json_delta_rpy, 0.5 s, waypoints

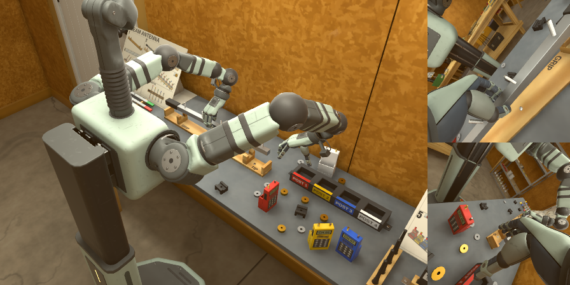R 466 -321 172, 1 1 -100, -32 95 0, 81, tips 13 -10 103, 18 89 104, 3 90 105, -11 90 102. L 501 99 91, -1 0 -100, 100 -1 -1, 15, tips 12 -25 104, 17 -53 105, 3 -53 105, -11 -52 102. Base. Camera -376 -762 1031, 55 53 -65, 68 -73 -2

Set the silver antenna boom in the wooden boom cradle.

{"right": {"position": {"x": -0.6, "y": 0.2, "z": -0.2}}, "left": {"position": {"x": -2.2, "y": 0.6, "z": -8.1}, "rotation": {"roll": 2.8, "pitch": -0.6, "yaw": -2.1}, "grip": 0.00, "thumb": {"thumb_x": -0.4, "thumb_y": -18.6, "thumb_z": -6.7}, "index": {"index_x": -0.3, "index_y": 10.8, "index_z": -3.7}, "middle": {"middle_x": 0.3, "middle_y": 4.6, "middle_z": -1.9}, "ring": {"ring_x": 0.4, "ring_y": 4.1, "ring_z": -1.4}}, "base": {"forward": 0.3, "left": 0.1, "turn_left": 0.0}}
